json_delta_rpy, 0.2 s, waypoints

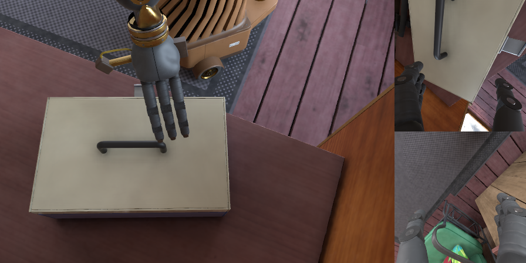R 578 -237 139, 0 0 -100, 0 100 0, 126, tips 0 -75 145, 23 74 147, 0 74 147, -23 74 147. L 341 675 192, 1 36 -93, -21 -91 -35, 126, tips 0 76 145, 23 -74 147, 0 -74 147, -23 -74 147. Camera 403 936 750, -16 -31 -94, -92 39 2

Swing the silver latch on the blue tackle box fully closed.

{"right": {"position": {"x": -0.1, "y": 0.0, "z": 0.1}}, "left": {"position": {"x": -1.9, "y": -46.5, "z": -24.6}, "rotation": {"roll": 4.6, "pitch": -3.9, "yaw": -2.2}}}
